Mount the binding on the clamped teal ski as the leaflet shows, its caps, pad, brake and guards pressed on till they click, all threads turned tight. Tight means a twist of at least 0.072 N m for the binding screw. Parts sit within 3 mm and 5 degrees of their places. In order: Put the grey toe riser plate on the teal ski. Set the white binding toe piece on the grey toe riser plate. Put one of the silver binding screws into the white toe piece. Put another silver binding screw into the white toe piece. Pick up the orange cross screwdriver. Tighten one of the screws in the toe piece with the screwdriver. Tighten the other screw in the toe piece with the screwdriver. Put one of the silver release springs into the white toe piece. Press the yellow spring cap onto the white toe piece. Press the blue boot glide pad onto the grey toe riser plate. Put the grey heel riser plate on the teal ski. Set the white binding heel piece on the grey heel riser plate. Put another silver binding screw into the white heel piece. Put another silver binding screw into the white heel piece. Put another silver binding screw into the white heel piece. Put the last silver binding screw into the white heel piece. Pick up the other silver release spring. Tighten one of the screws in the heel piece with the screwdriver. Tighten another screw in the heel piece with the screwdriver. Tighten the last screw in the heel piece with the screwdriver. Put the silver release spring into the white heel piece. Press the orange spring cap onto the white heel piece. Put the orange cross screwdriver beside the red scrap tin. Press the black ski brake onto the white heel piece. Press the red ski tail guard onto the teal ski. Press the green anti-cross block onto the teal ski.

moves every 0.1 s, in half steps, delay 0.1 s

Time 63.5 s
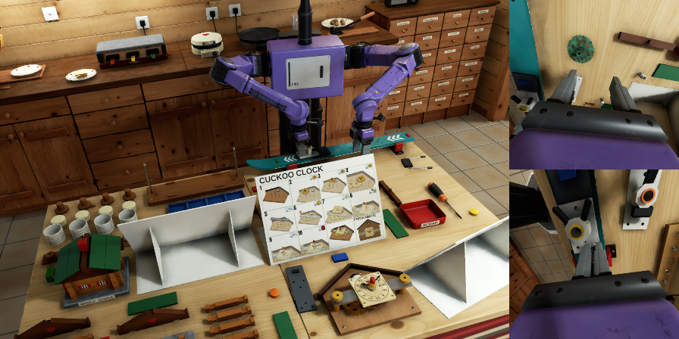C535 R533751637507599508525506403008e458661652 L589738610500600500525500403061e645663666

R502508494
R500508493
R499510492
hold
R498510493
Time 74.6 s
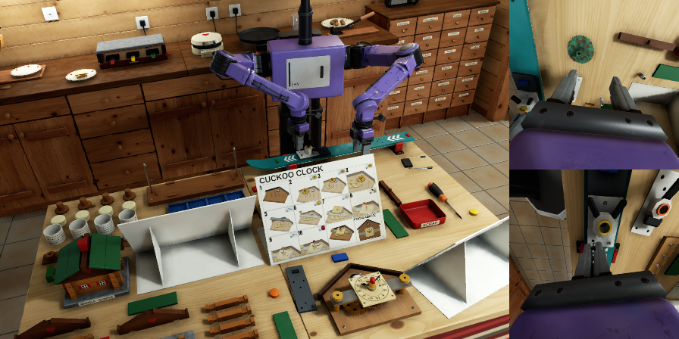C535 R531748644500600501549501413008e458654654 L589738610500600500525500403061e645664666

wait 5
R501502498
hold
hold
hold
R502504497504500498500
R502506497505500496500
R502508497506500495500
R502508497506500495500
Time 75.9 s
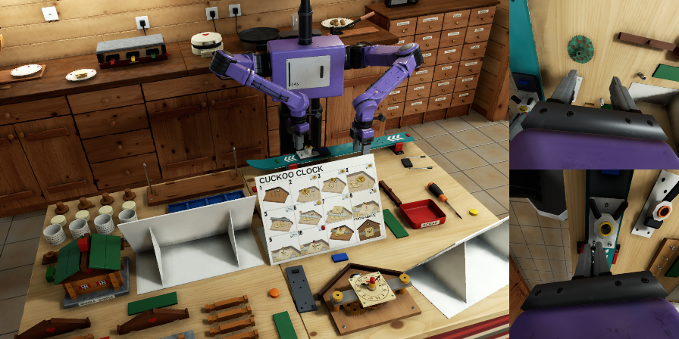C535 R531748645501600502549501413008e458655654 L589738610500600500525500403061e645664666

R501508498506500495500
R501508498506500495500
R500510497
R501512496
R500514497
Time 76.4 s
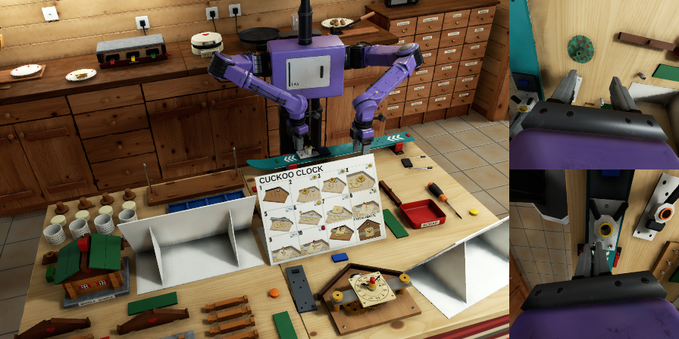C535 R531749645505600506550503413008e456657654 L589738610500600500525500403061e645664666

R501516498
R500502497
hold
hold
hold
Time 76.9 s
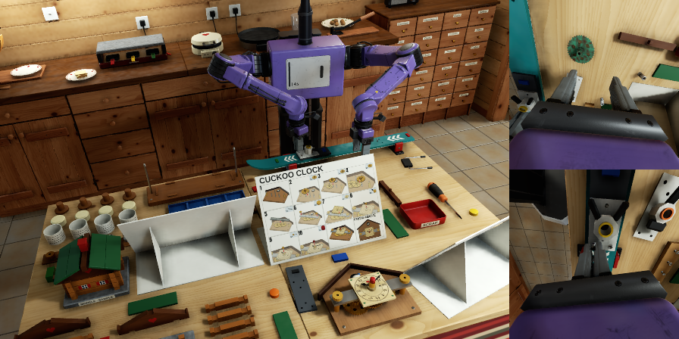C535 R531750645505600506550503413008e456657654 L589738610500600500525500403061e645664666

hold
hold
R502504497
R504506495
R504506498
hold
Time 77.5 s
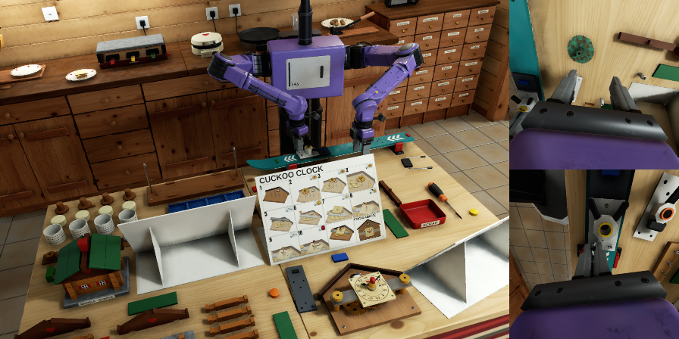C535 R531750644505600507550503413008e456657654 L589738610500600500525500403061e645664666

R503506500
hold
R500506500
R498506499
hold
R498506496
R499506494
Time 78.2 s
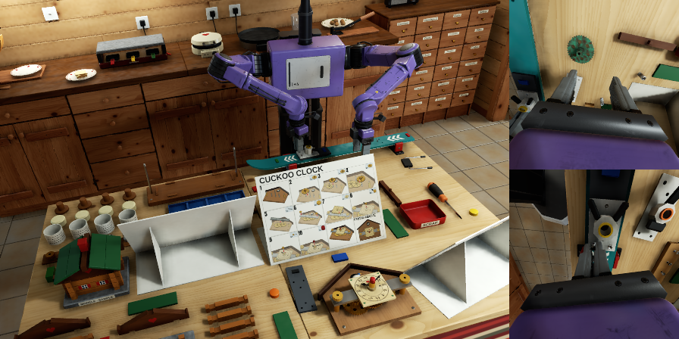C535 R531750645505600506549503413008e456657654 L589738610500600500525500403061e645664666

hold
R502506494
R505506496
R504506498
R503506500
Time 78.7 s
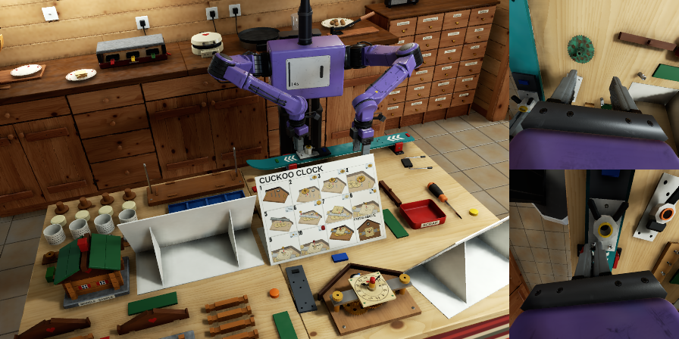C535 R531750645505600507550503413008e456658654 L589738610500600500525500403061e645664666

hold
R500506497
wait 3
R500500497
R500496497
hold
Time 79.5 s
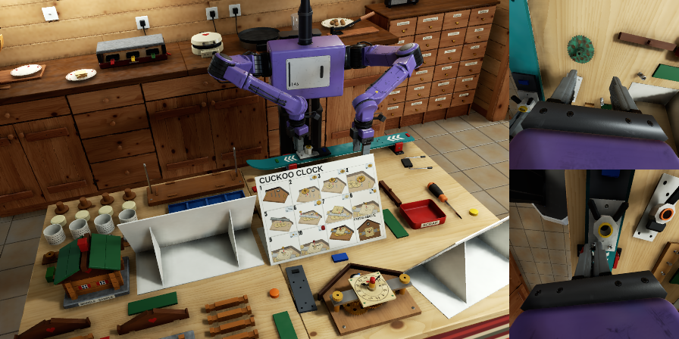C535 R531750645505600506550503413008e456658654 L589738610500600500525500403061e645664666

hold
hold
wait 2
R500504497502500501500
R500506497504500501500
R500510497
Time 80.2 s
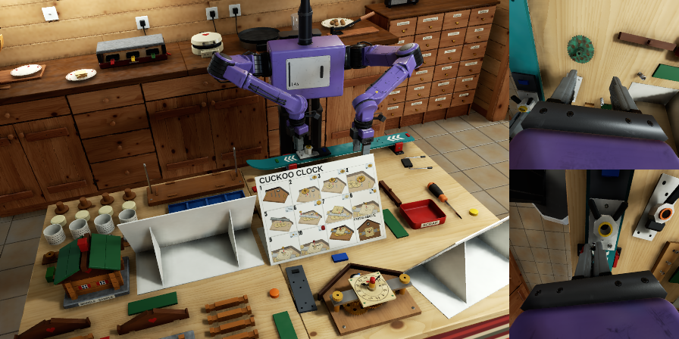C535 R531749645505600507550503413008e456657654 L589738610500600500525500403061e645664666

R500512497
R500514497
R501514498
R501518498
R500502497
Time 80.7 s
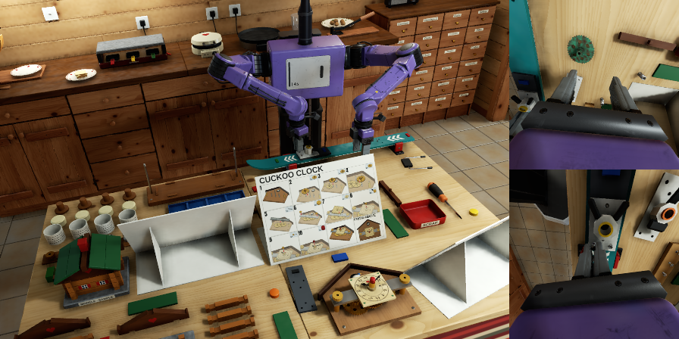C535 R531750645505600508550504413008e456658653 L589738610500600500525500403061e645664666

hold
hold
hold
hold
hold
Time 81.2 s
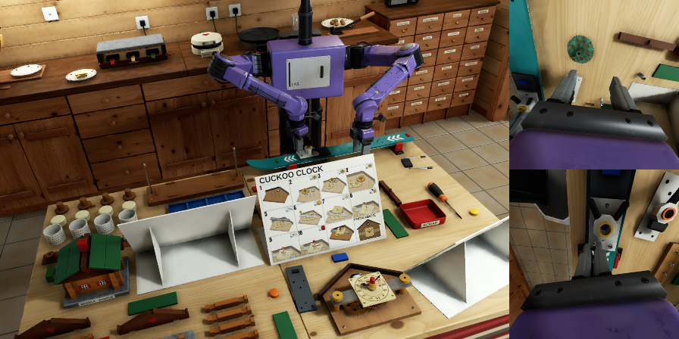C535 R531750645505600508550505413008e456658654 L589738610500600500525500403061e645664666

R502506497
hold
R502506497
R504506498
R503506500
hold
R500506500
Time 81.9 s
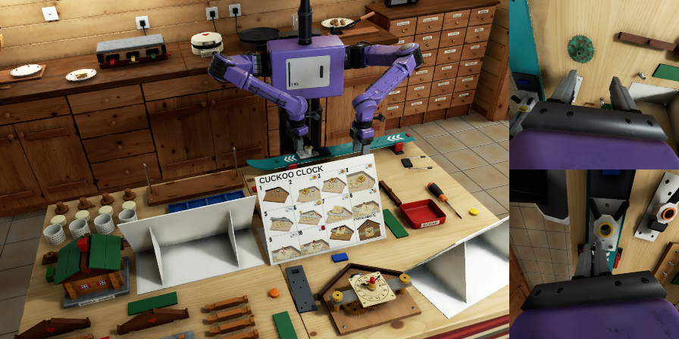C535 R531750645505600508549505413008e456658653 L589738610500600500525500403061e645664666

R498506499
hold
R498506496
R499506494
hold
R504506495
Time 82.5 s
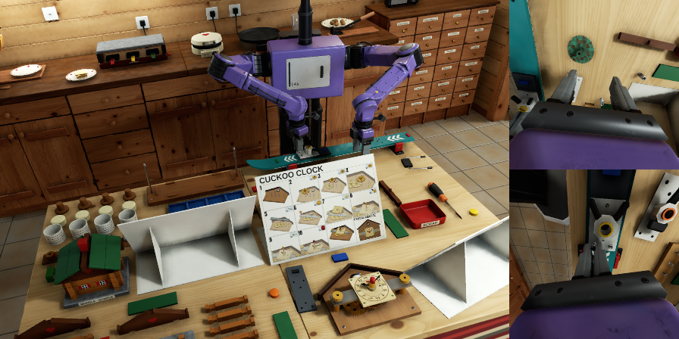C535 R531750645505600508550505413008e456658654 L589738610500600500525500403061e645664666

hold
R504506498
R504506501
R502506501
R499506502
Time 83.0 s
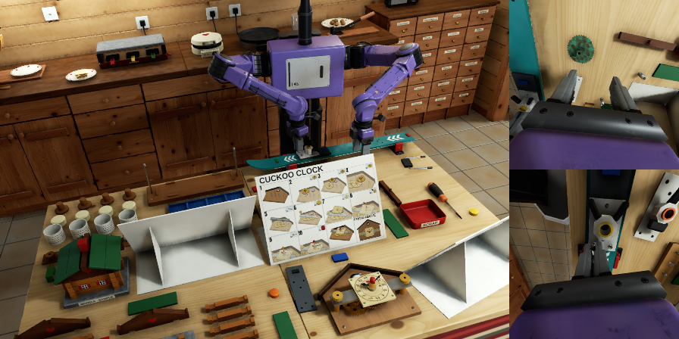C535 R531750645505600508549505413008e456658653 L589738610500600500525500403061e645664666

R496506499
hold
R496506495
R499506492
R502506491
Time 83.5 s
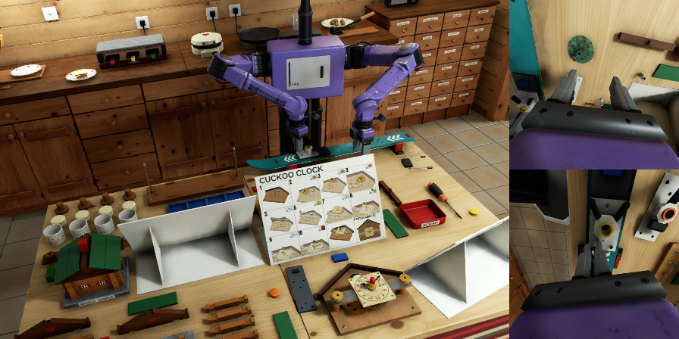C535 R531750645505600508550504413008e455658654 L589738610500600500525500403061e645664666

R505506494
R508506496
R507506500
R503506502
R500506503
